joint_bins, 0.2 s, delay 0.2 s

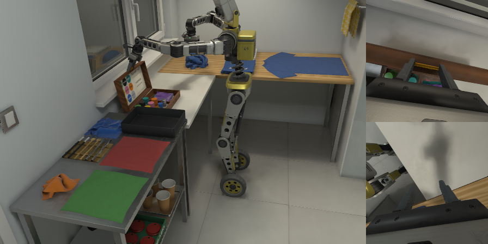R joints 104 50 -94 123 102 -91 -3, 356 -168 283, 0 0 -100, 97 -26 0, 60. L joints 92 31 -86 54 77 -69 24, 684 261 281, 47 -1 -88, -2 -100 0, 60. Torso joints 480. Base. Camera -233 2149 959, 25 -84 -48, -96 -26 -5

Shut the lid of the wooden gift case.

128 128 128 128 128 128 128 140 129 136 125 142 128 130 133 125 128 128 128 128
